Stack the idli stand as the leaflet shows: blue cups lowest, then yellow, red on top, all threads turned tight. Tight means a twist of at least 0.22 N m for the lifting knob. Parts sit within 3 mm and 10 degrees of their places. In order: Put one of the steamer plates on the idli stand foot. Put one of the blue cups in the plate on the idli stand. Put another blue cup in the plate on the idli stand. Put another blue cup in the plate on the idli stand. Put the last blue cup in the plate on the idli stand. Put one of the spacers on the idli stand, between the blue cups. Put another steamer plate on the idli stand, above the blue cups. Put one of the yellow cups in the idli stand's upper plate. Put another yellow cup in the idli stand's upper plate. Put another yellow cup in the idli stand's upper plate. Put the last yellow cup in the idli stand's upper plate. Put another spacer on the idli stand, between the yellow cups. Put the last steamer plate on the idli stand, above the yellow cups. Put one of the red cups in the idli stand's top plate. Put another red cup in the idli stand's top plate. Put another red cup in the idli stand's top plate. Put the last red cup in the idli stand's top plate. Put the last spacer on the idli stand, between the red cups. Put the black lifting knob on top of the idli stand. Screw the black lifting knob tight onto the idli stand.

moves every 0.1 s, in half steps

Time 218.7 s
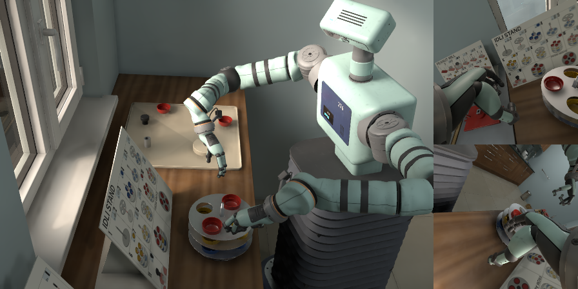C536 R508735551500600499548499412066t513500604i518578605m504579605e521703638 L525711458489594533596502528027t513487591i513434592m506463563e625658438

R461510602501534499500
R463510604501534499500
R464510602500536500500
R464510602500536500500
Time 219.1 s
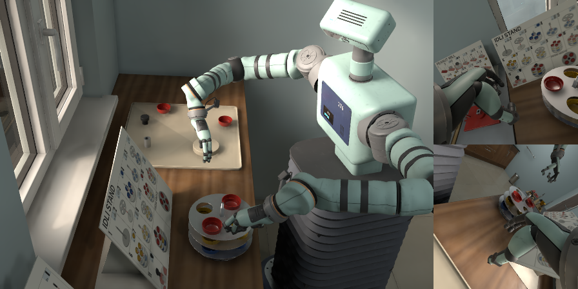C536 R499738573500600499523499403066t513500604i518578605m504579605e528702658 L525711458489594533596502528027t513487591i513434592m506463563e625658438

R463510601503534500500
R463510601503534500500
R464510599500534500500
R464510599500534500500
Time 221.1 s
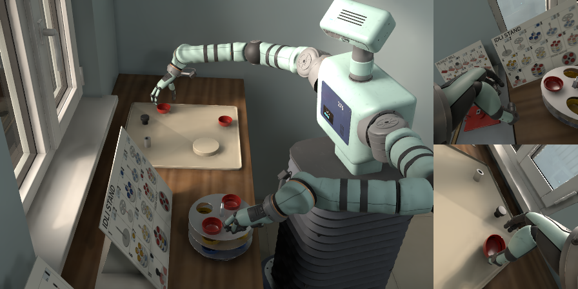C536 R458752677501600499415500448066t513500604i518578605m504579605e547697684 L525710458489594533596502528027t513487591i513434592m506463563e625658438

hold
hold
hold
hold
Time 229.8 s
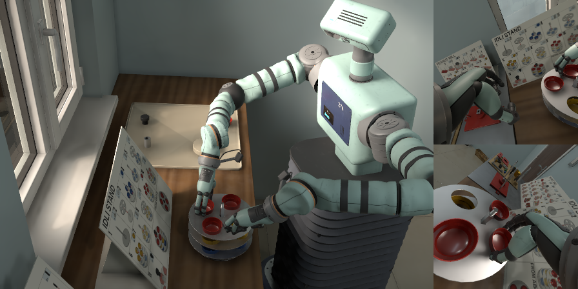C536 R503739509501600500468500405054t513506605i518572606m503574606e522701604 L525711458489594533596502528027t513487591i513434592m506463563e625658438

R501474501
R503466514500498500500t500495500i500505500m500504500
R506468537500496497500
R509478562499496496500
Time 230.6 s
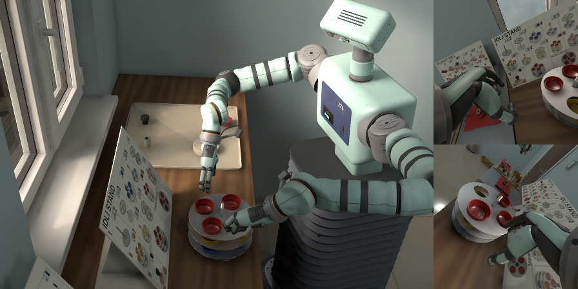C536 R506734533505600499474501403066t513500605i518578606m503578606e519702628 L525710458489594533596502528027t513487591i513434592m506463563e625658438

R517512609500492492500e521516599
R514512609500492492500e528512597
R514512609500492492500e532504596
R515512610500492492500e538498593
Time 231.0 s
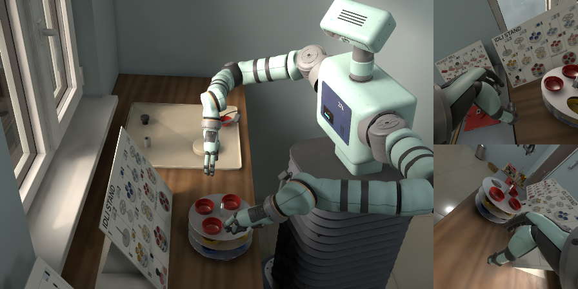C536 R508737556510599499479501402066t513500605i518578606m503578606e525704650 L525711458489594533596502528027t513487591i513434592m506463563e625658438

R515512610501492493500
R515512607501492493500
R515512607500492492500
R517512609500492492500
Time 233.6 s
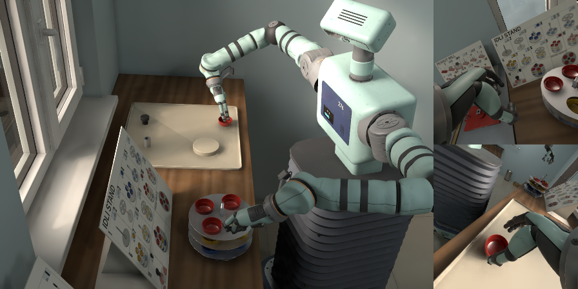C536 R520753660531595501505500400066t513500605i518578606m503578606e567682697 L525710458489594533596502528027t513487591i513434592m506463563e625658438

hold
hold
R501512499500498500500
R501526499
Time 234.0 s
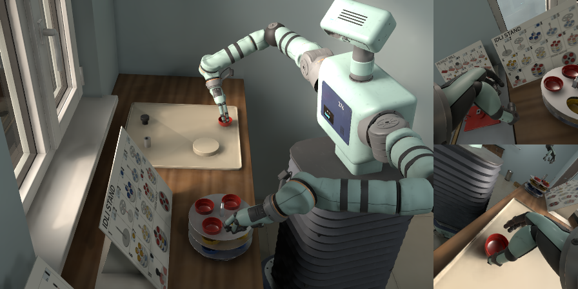C536 R520756660531595502506500400066t513500605i518578606m503578606e566683697 L525710458489594533596502528027t513487591i513434592m506463563e625658438

R503530500
R501526501t500502500i500499500m500498500
R501514501t500508500i500493500m500495500
R503504500t500510500i500491500
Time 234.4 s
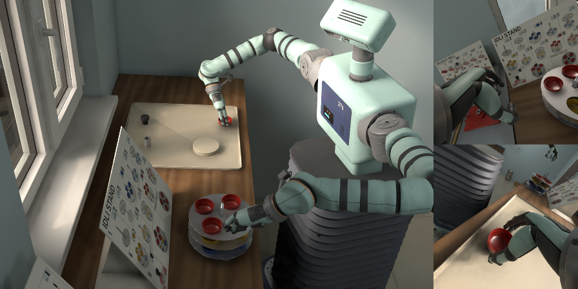C536 R520761660531595502506500400059t513503605i518575606m503576606e566688696 L525710458489594533596502528027t513487591i513434592m506463563e625658438

Rt500504500i500497500m500495500
Rt500504500i500497500m500495500
Rt500501500i500500499m500499500
Rt500506500i500496500m500499500
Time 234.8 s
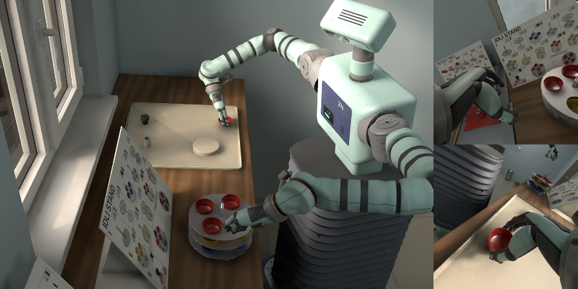C536 R520761660531595502506500400053t513507605i518572605m503572606e566689696 L525710458489594533596502528027t513487591i513434592m506463563e625658438

R501494499t501512499i499493499m500498499
R503486497t501514499i499492500m500497499
R503468489t501514498i499490499m500495499
R505452474i500489499m500494499
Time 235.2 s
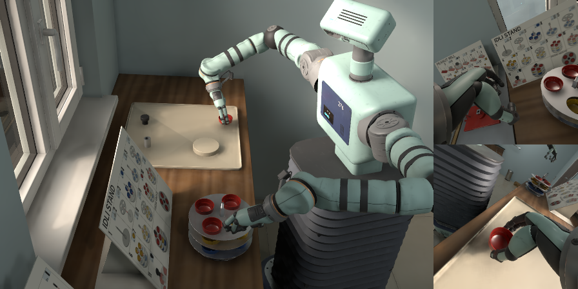C536 R520757658531595502506500400050t513509604i518571605m503572605e566686696 L525710458489594533596502528027t513487591i513434592m506463563e625658438

R509450445
R513456415500502500500
R515466402
R516476395t500513499i499492500m500496500
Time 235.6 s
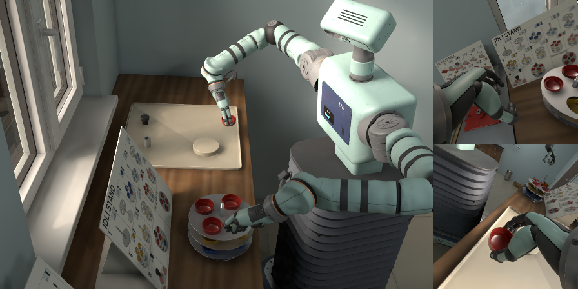C536 R523749640531595503506501400049t513508604i518570605m503571605e565681696 L525710458489594533596502528027t513487591i513434592m506463563e625658438

R515482394t500512499
R515482394i500493500
R516482392497502500500t500511500
R516484392t501512499i500492499
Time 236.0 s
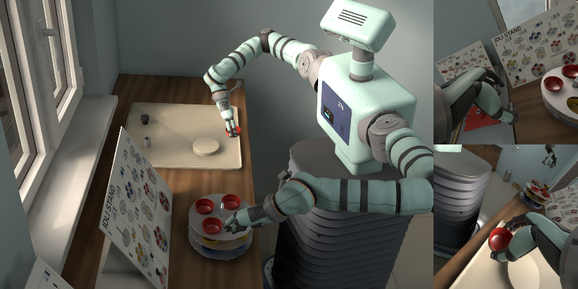C536 R527745617531595502505501400050t512508604i518571605m503571605e558688693 L525710458489594533596502528027t513487591i513434592m506463563e625658438

R515484391499502501500
R515482391t501514499i499491500
R515482394t501513499
R516482392497502500500
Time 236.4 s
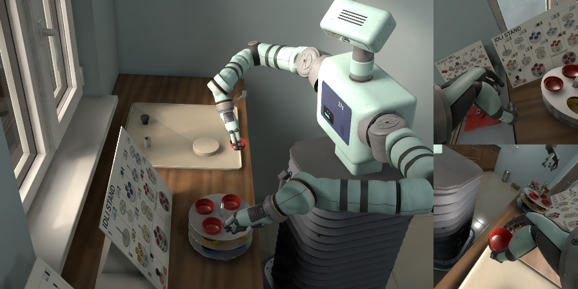C536 R530742593531595502504501400050t512508604i518571606m503571605e546698683 L525711458489594533596502528027t513487591i513434592m506463563e625658438

R515482391i500491499
R515482391499502501500
R516482392t501514499i500490499m501495499
R516482392499502501500
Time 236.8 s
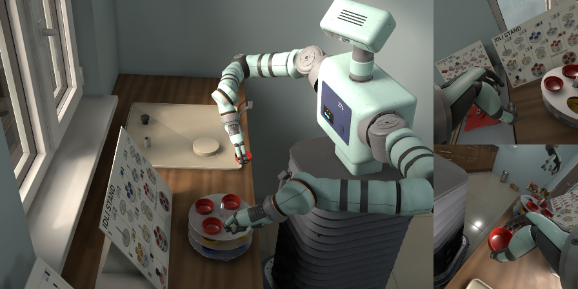C536 R534739570531595502503501400049t512508604i518570605m503571605e533704666 L525711458489594533596502528027t513487591i513434592m506463563e625658438

R515482394
R515484394e460520399
R516484392499502501500t501513499i499492500m500496500
R516482392
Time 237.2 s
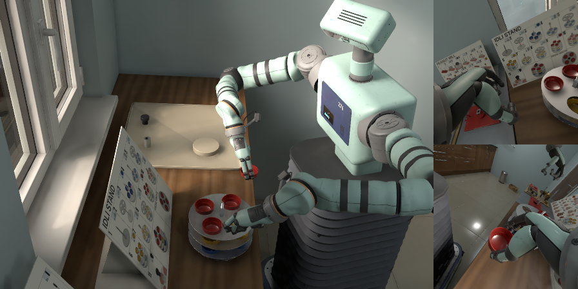C536 R537736546531595502503501400050t512508604i518570605m504571605e524707643 L525711458489594533596502528027t513487591i513434592m506463563e625658438

R515482394
R515482394497502500500
R515482394t501514499i500490499
R513484392499502501500
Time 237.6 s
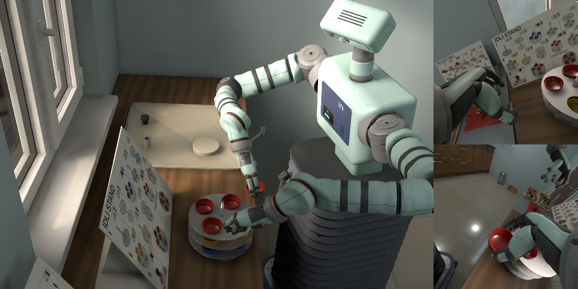C536 R540733525532595501502501400050t512508604i518571606m503571605e520705620 L525711458489594533596502528027t513487591i513434592m506463563e625658438

R506484394e510490392
R492484397e517488397
R465488410497502503500e522482409
R443494427e522480423
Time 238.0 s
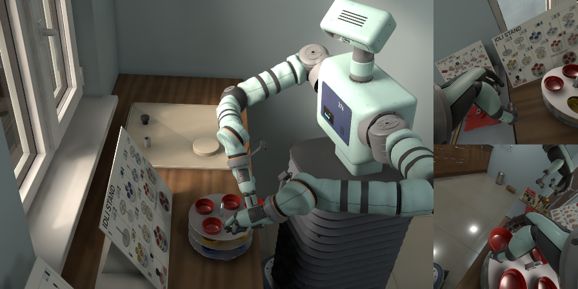C536 R537731503532595502502501400050t512508604i518570605m503571606e524701598 L525711458489594533596502528027t513487591i513434592m506463563e625658438

R443506452
R455518475
R474510489i499492499m500496499
R493502499
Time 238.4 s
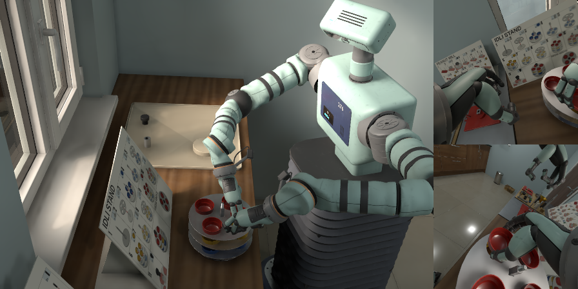C536 R527733495531595501501500400050t512508604i518570605m503571605e527700590 L525711458489594533596502528027t513487591i513434592m506463563e625658438

hold
hold
hold
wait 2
R503496506
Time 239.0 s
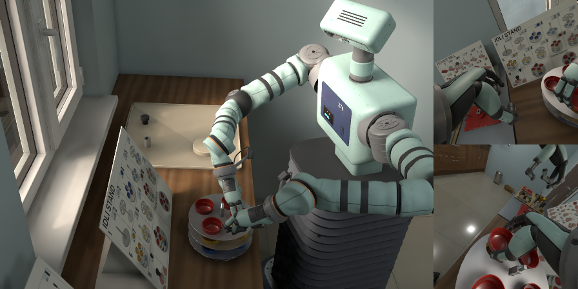C536 R527733495531595500501500400050t512508604i518571605m503571605e527700590 L525711458489594533596502528027t513487591i513434592m506463563e625658438

hold
hold
hold
R503504503500500503500
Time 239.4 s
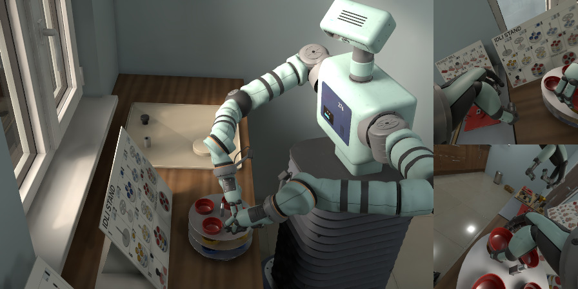C536 R528733496531595500501500400050t512508604i518571605m503571605e527700590 L525711458489594533596502528027t513487591i513434592m506463563e625658438

R504512504500500506500
R504514504500500506500
R503510506
R503510503
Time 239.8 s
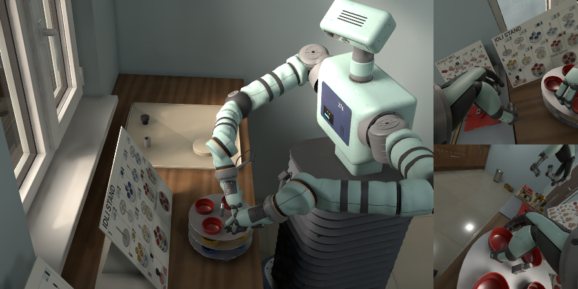C536 R528737496528596500501500400050t512508604i518571605m503571605e527702591 L525711458489594533596502528027t513487591i513434592m506463563e625658438

R501510501t501510500i500493500m500497500
R503506503t500503500i500498500m500499500
R501502504t500499500i500501500m500501500
Rt500499500i500501500m500501500
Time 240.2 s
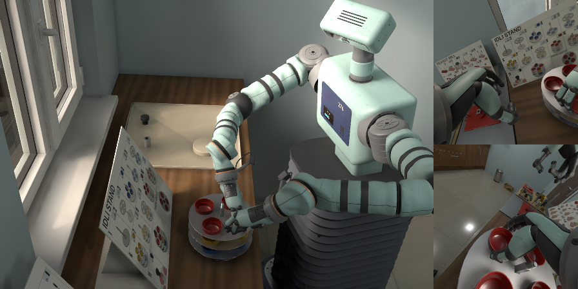C536 R528739496528596500501500400051t512507605i518571605m503572605e528703591 L525711458489594533596502528027t513487591i513434592m506463563e625658438

Rt500498500i500502500m500502500
Rt500498500i500502500m500503500
R501494501t500495500i500505500m500506500
R501480501m500506500
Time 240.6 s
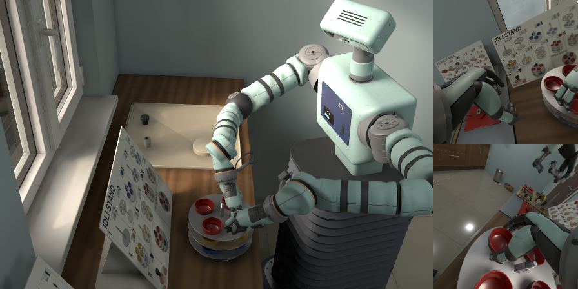C536 R528739496528596500501500400057t512505605i518574605m503575605e528703591 L525711458489594533596502528027t513487591i513434592m506463563e625658438

R503466506t500503500i500496500m500497500
R509462525t500510500i500489500m500489500
R513466549t500511500i500488500m500488500
R519478578t500509500i500495500m500495500
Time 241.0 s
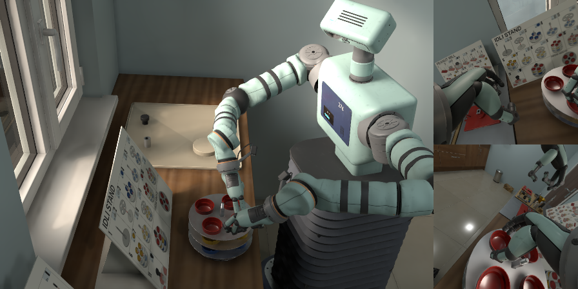C536 R529732501527596500501500400045t512510605i518567605m503568605e524701596 L525711458489594533596502528027t513487591i513434592m506463563e625658438

R521490599t500503500i500496500m500495500
R508498609501504499500t500503500
R491504609503508500500i500497500m500498500
R471508603504514501500t500501500i500499500m500499500
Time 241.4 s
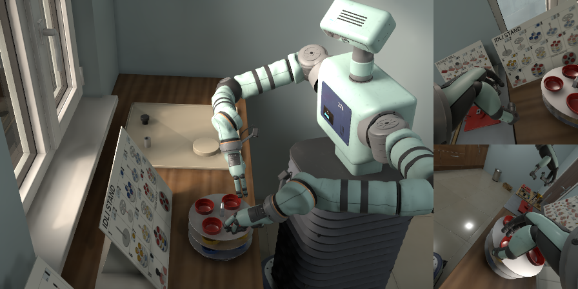C536 R530731523526596499497500400037t512514605i518564605m503564605e520703619 L525710458489594533596502528027t513487591i513434592m506463563e625658438

R454510598504522504500
R440512592506524506500
R433514588506524506500
R430514585504524504500
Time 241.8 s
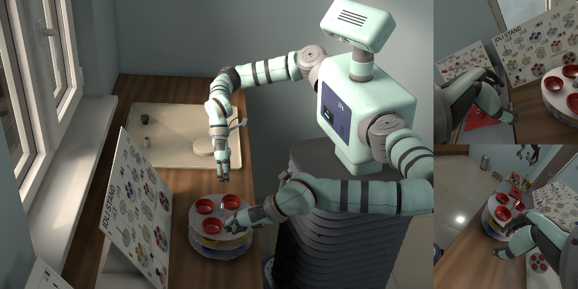C536 R517735543522597497479502402036t512515605i518563605m503564605e521703639 L525711458489594533596502528027t513487591i513434592m506463563e625658438

R431514584504524504500e519502563
R431514581504524507500
R431516581504526507500
R430514583504526507500
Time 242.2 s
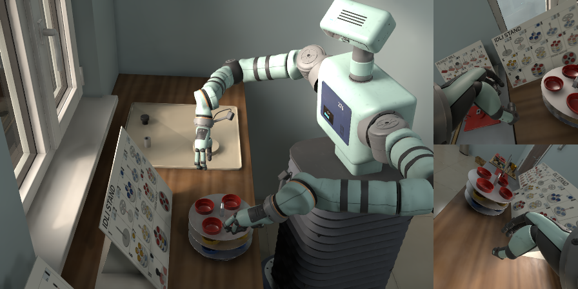C536 R502738558518598496464503407036t512515605i518563605m503564605e525702653 L525711458489594533596502528027t513487591i513434592m506463563e625658438

R430514583504524507500
R431514581504524507500
R431514581506526506500
R431512581504526507500
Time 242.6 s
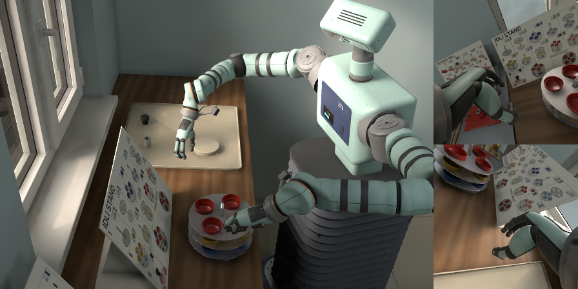C536 R484742578513599496444504417036t512515605i518563605m503564605e529701662 L525711458489594533596502528027t513487591i513434592m506463563e625658438

R431514581504526507500
R431514581504526507500
R431514581504524507500
R431514581506524508500
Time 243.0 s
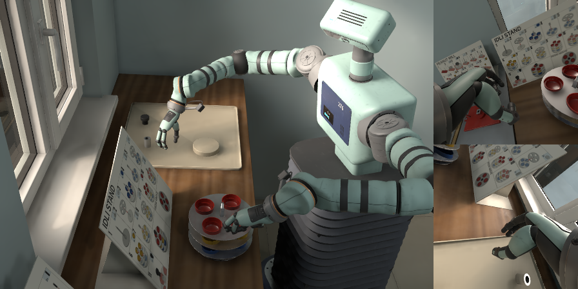C536 R468746595508600497430503429036t512515605i518563605m503564605e532700666 L525710458489594533596502528027t513487591i513434592m506463563e625658438

R431514581506526508500
R433516580504522507500
R436518574503520506500
R448522558503518506500
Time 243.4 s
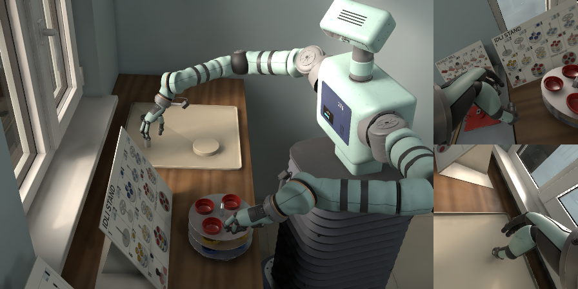C536 R454749610503600499419502441036t512515605i518563605m503564605e532701666 L525710458489594533596502528027t513487591i513434592m506463563e625658438

R465522541503516506500
R483514520503510506500
hold
R503498500501502501500
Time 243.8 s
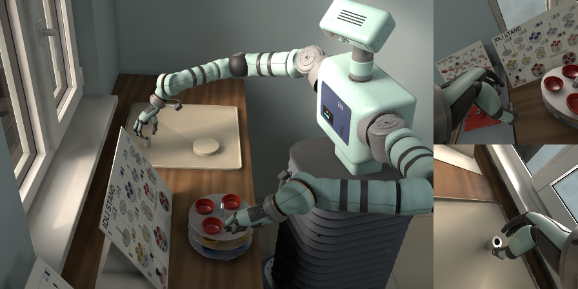C536 R447753618500600500414500449036t512515605i518563605m503564605e531702665 L525710458489594533596502528027t513487591i513434592m506463563e625658438

R503496500
hold
hold
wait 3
R503496497
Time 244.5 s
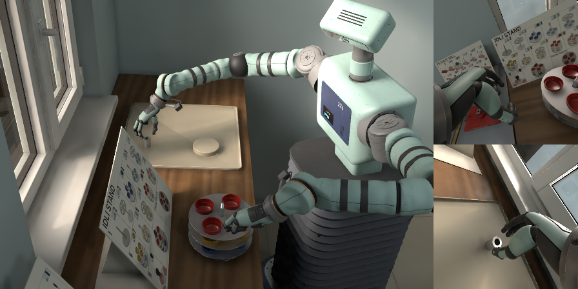C536 R447753618500600500414500449036t512515605i518563605m503564605e531702665 L525710458489594533596502528027t513487591i513434592m506463563e625658438

hold
hold
hold
R503510500
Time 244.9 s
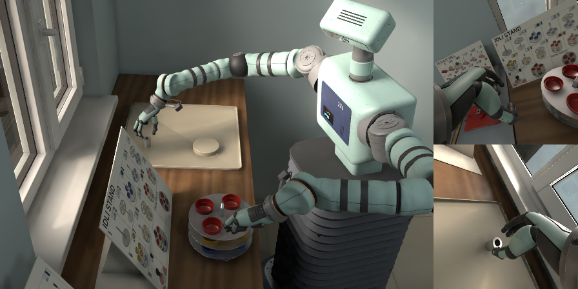C536 R447754617500600500414500449036t512515605i518563605m503564605e531702665 L525710458489594533596502528027t513487591i513434592m506463563e625658438

R503524500497498500500
R500526500
R500522500t500503500i500497500m500497500
R503512500t500509500i500491500m500491500
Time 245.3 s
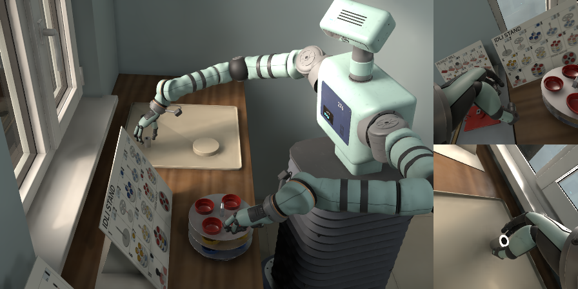C536 R447760617500600499414500449034t512516605i518562605m503563605e531705663 L525711458489594533596502528027t513487591i513434592m506463563e625658438

R503504500t500505500i500495500m500496500
Rt501506499i500496499m500498499
Rt500502500i500498500m500498500
Rt500505500i500495500m500495500
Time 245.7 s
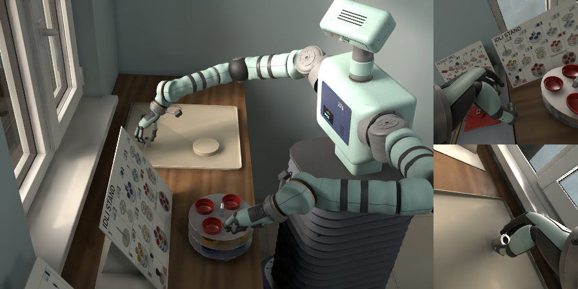C536 R447760617500600499414500449022t513522604i518556605m503558605e531705663 L525710458489594533596502528027t513487591i513434592m506463563e625658438

Ri500496500m500496500
Rt500502500i500498500
Rt500504498i500498499
R503494503t501508498i499496499m500498499
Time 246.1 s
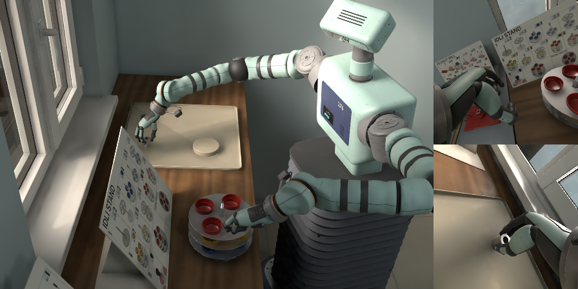C536 R447760617500600499414500449018t513524604i518553605m503556605e531705663 L525711458489594533596502528027t513487591i513434592m506463563e625658438

R503486500t501511497i499494498m500497499
R508466491
R514448480500502500500i500494498m501495498
R528442454500504500500t500508498
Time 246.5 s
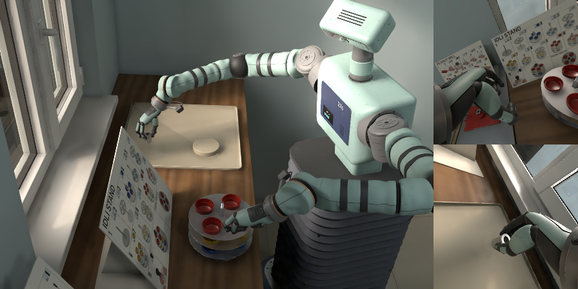C536 R448754615500600499414500449016t513525604i517553605m503556605e531703665 L525710458489594533596502528027t513487591i513434592m506463563e625658438

R542444429500504500500t500510497
R549454416500504500500m500496499
R552464410500506500500
R554468408500506500500
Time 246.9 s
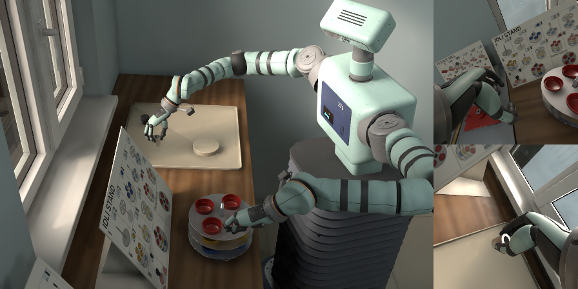C536 R460744595499600500412499453016t513525604i518553605m503556605e530700664 L525711458489594533596502528027t513487591i513434592m506463563e625658438

R554468408499504499500
R553468409499504499500
R553468409500506500500
R553468409499506499500
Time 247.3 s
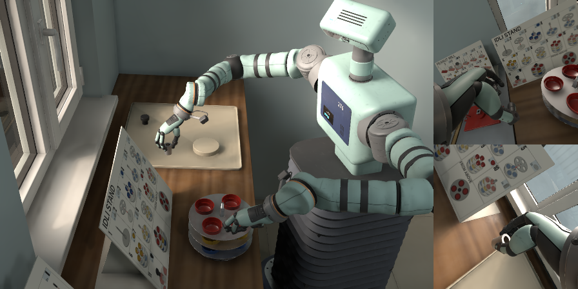C536 R472737575499600500410499457016t513525604i518553605m503556605e525700655 L525711458489594533596502528027t513487591i513434592m506463563e625658438

R553468409499504499500
R554468410501504499500
R554468410501506499500
R553468409
